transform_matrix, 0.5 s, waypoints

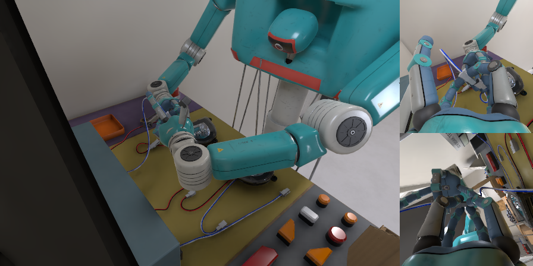R 398 -121 1014, 35 94 5, -92 35 -19, 10, tips 0 -16 124, 9 0 121, 0 8 121, -14 0 123. L 425 -133 1054, -40 -91 -9, -79 29 54, 8, tips 0 10 110, 76 0 121, 0 -11 109, -76 0 121. Base. Camera 717 283 1403, -55 -55 -63, -73 69 3
right matrix: 0.195 -0.916 0.351 0.398 -0.017 0.354 0.935 -0.121 -0.981 -0.188 0.053 1.014; gripper: 0.010; thumb: 0.000 -0.016 0.124; index: 0.009 0.000 0.121; middle: 0.000 0.008 0.121; ring: -0.014 0.000 0.123
left matrix: 0.471 -0.787 -0.399 0.425 -0.286 0.292 -0.913 -0.133 0.834 0.544 -0.088 1.054; gripper: 0.008; thumb: 0.000 0.010 0.110; index: 0.076 0.000 0.121; middle: 0.000 -0.011 0.109; ring: -0.076 0.000 0.121
base: 0.000 0.000 0.000

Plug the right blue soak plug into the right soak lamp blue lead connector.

right matrix: 0.197 -0.916 0.349 0.398 -0.016 0.353 0.935 -0.121 -0.980 -0.190 0.055 1.015; gripper: 0.000; thumb: 0.000 -0.002 0.118; index: -0.001 0.000 0.115; middle: 0.000 -0.003 0.115; ring: 0.002 0.000 0.114
left matrix: 0.545 -0.778 -0.313 0.425 -0.182 0.255 -0.950 -0.132 0.819 0.574 -0.002 1.056; gripper: 0.000; thumb: 0.000 0.001 0.103; index: 0.075 0.000 0.122; middle: 0.000 0.003 0.099; ring: -0.075 0.000 0.122
